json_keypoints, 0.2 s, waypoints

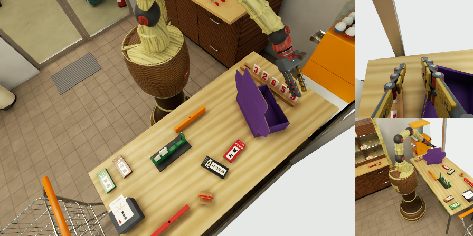R 809 22 1034, 65 -35 -68, -48 -88 1, 34. Base. Camera 669 -669 1870, -33 34 -88, 87 48 -14
{"arm": {"points": [731.4, 64.0, 1115.3, 821.6, 45.3, 1033.9, 796.0, -2.2, 1034.2]}, "base": [0.0, 0.0, 0.000]}

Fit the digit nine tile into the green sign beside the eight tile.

{"arm": {"points": [728.5, 105.4, 1085.8, 819.1, 90.4, 1004.0, 795.1, 42.0, 1004.1]}, "base": [0.0, 0.0, -0.001]}
